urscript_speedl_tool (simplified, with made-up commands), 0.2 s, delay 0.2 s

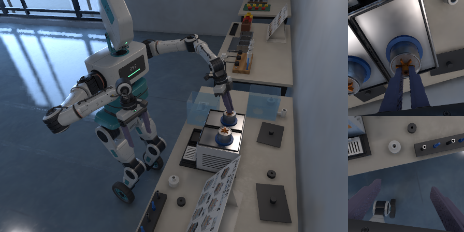R -203 773 803, 11 99 -10, -63 0 -77, 100. L 246 818 1028, 30 94 -17, 51 -1 86, 13. Base. Camera 1809, -4 63 77, 100 6 0

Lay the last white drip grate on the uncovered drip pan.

right: speedl(in_tool([0.000, 0.000, 0.000, 0.00, 0.00, 0.00]), a=5)
right: rq_move(57)
left: speedl(in_tool([-0.004, 0.000, -0.011, 0.00, 0.00, 0.00]), a=5)
left: rq_move(204)
set_base([0.000, 0.000, 0.00])
